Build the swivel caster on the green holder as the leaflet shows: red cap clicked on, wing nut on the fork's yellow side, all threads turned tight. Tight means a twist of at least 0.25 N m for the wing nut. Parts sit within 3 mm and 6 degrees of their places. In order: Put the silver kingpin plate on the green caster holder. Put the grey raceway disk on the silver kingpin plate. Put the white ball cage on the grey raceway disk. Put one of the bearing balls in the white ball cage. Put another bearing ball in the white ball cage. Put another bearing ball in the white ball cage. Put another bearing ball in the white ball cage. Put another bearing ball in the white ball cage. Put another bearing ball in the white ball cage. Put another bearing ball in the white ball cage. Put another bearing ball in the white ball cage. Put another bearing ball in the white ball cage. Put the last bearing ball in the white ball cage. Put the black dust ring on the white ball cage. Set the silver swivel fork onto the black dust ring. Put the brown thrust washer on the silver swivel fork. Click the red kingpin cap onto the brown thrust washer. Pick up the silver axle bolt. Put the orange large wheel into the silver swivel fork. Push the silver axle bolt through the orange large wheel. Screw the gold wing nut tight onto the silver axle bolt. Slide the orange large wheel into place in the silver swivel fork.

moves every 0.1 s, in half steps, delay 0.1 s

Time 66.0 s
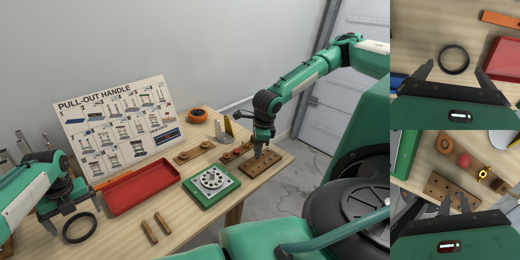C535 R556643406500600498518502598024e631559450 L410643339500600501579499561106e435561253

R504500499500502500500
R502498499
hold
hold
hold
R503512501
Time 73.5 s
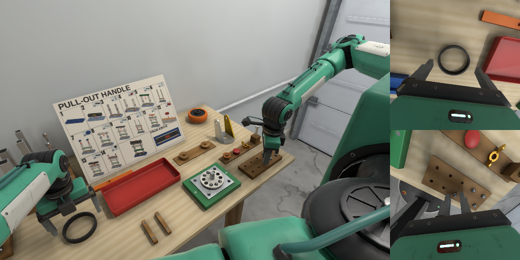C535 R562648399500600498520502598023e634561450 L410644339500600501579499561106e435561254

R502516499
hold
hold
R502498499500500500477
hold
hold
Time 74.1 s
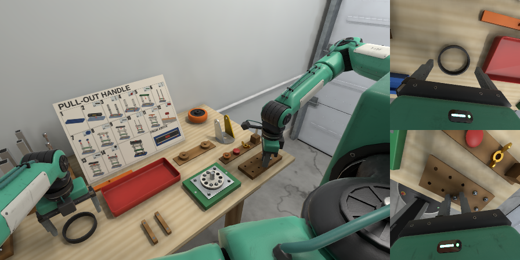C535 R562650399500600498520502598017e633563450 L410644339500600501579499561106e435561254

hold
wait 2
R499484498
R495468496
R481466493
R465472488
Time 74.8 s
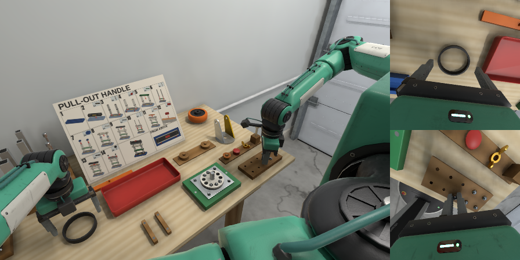C535 R561646399500600498520502598011e632561450 L410644339500600501579499561106e435561254

R439474481e431490501
R419474473e405492495
R405474467e394492490
R402472465
R400472466
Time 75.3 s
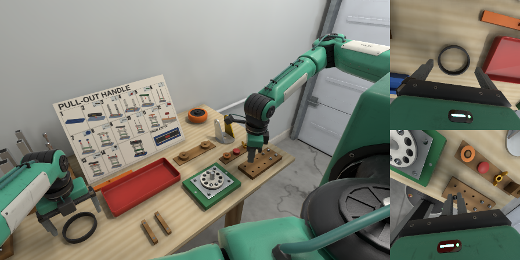C535 R541640393501600498519502598011e608558448 L410644339500600501579499561106e435561253

R401472468
R407474469
R418478471e422490471
R439490478
R461504488
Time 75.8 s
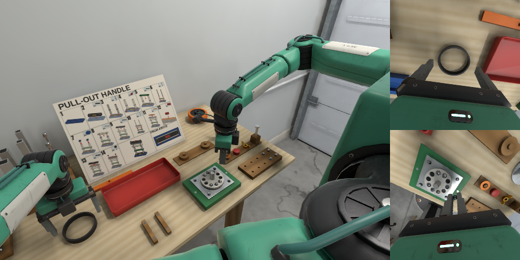C535 R518634386501600498519502598011e589557442 L410644339500600501579499561106e435561253

R482526495
R494542499
R500548500
R500540500
R502524499
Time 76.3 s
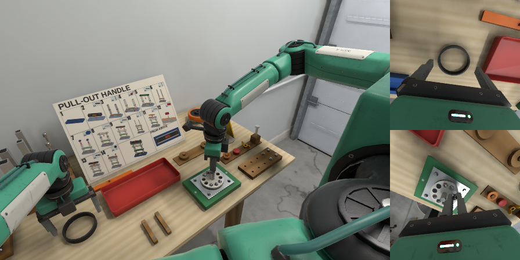C535 R512641384501600498519502598011e583562439 L410644339500600501579499561106e435561253

hold
hold
hold
hold
R503498501500500500510
R503498501500500500505
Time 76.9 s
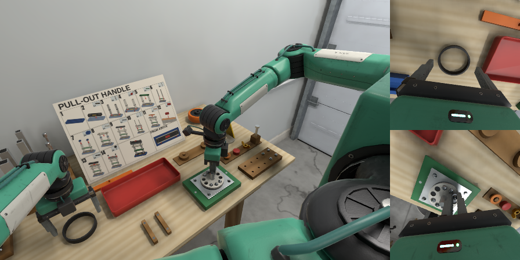C535 R512645384501600498519502598011e583564439 L410644339500600501579499561106e435561253

hold
hold
R502490499
R502472499
R504456499
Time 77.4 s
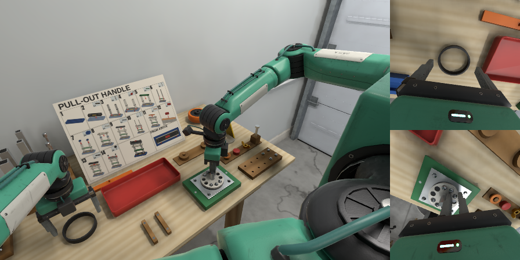C535 R512643384501600498519502598016e583563439 L410644339500600501579499561106e435561253

R506446501e503470505
R512454504500502500500e506470506
R520470508500506500500
R536492517500512500503
R555508528500518500500
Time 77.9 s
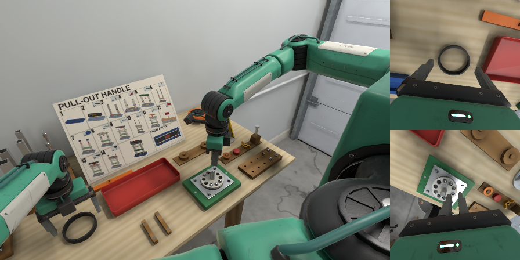C535 R515633386501600498522501597016e588557441 L410644339500600501579499561106e435561253

R572516538500524500503
R584520545500528500500
R592520546500532500500e597504529
R592518546500532500500e601504524
R593516548500532500504e603506517
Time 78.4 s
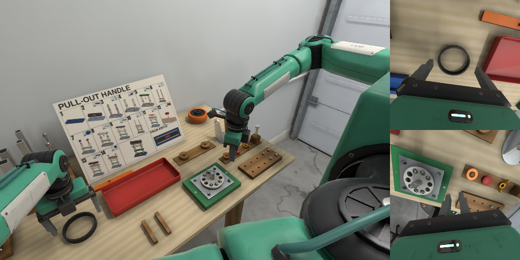C535 R533637395500600498543501590020e605559447 L410644339500600501579499561106e435561253

R593518548500532500500e607504512
R590518548500530500500e605502506
R586516545500530500500e601502499
R575514539500526500500
R555510528500518500500
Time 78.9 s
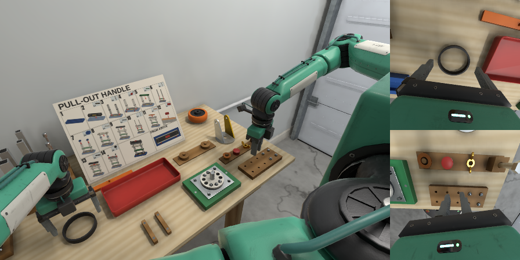C535 R556642407500600498567501575024e634559450 L410644339500600501579499561106e435561253

R533504516500510500500
R513500505
hold
R502500499
hold
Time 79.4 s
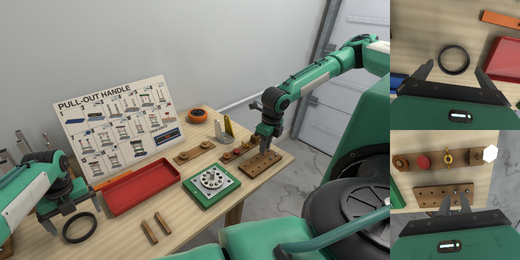C535 R564643411500600498573501568024e644560449 L410644339500600501579499561106e435561254

hold
hold
R501512502
R499524503502500499500
R501530502
R502526499500500500500
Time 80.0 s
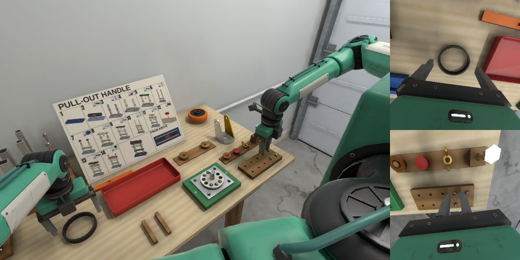C535 R564647412501600499573501568024e643562449 L410644339500600501579499561106e435561254

R502516499
hold
hold
R503498501500500500476
hold
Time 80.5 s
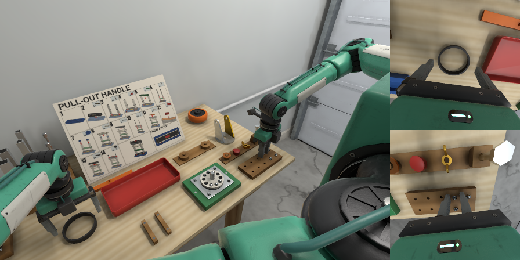C535 R564650412501600498573501568024e642563449 L410644339500600501579499561106e435561253

hold
hold
R502498499
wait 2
R499484498
R497470495
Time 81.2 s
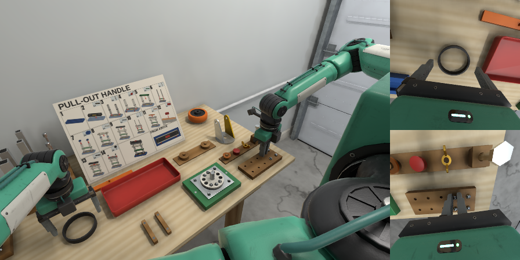C535 R564649412501600498573501568011e643563449 L410644339500600501579499561106e435561254

R487468487e479482505
R474474479
R453480467
R434482453
R423480443
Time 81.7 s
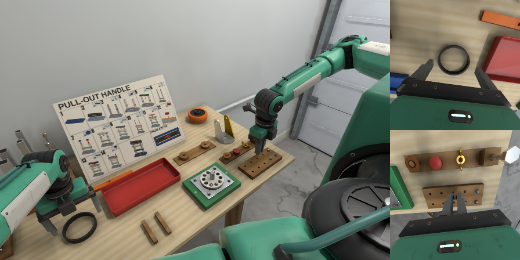C535 R556643406501600498573501568011e635561450 L410644339500600501579499561106e435561254

R418480440e389502493
R417480438e387498487
R416480441
R416480441
R417478438
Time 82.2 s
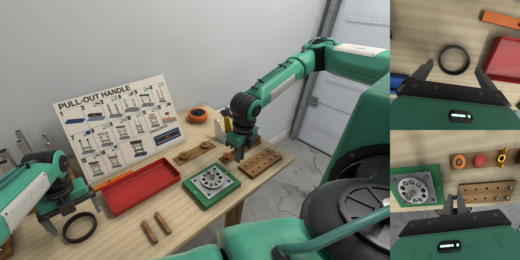C535 R533638391501600498573500568011e607561448 L410644339500600501579499561106e435561253

R417478438e402496465
R419480441
R424482445
R436486452499500503500
R455496465
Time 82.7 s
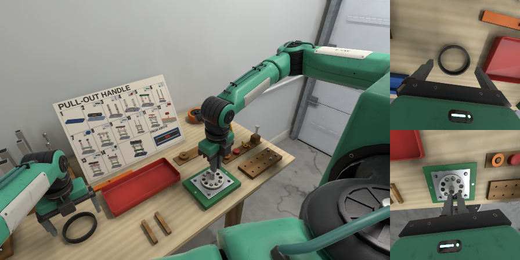C535 R512634376502600498573500568011e581561438 L410644339500600501579499561106e435561253

R474510479
R488530489
R495544496
R500546500e496522493
R501538502
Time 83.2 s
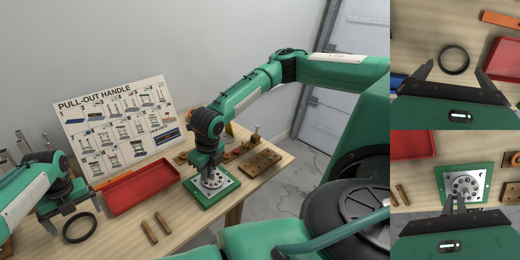C535 R506640372501600498573501568011e573566433 L410644339500600501579499561106e435561253

R503522501
hold
hold
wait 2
R502498499500500500510
R502498499500500500505
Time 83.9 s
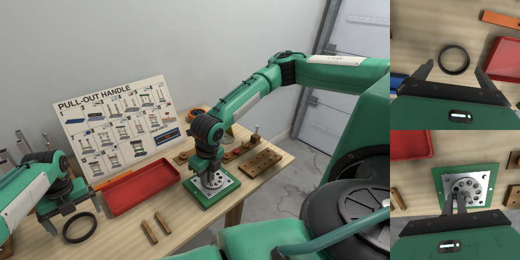C535 R506645372500600498573501568011e573568432 L410644339500600501579499561106e435561253

hold
hold
R503490501
R504472499
R504454499
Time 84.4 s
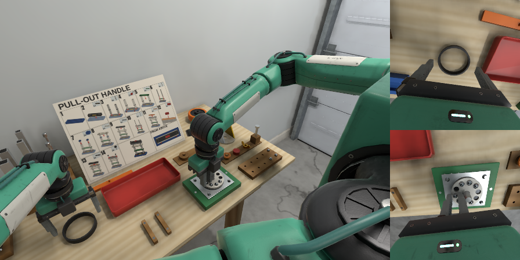C535 R506643372501600498573501568016e573567432 L410644339500600501579499561106e435561253

R504446499
R512454504
R521472510
R538492517500500500503
R559506530e548496528
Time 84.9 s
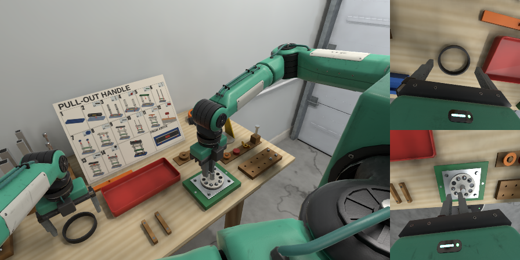C535 R509633373500600498573501568016e578562436 L410644339500600501579499561106e435561253

R577516539500500500503e568500536
R587518547e582500539
R594518550
R594514550
R593514548500500500503
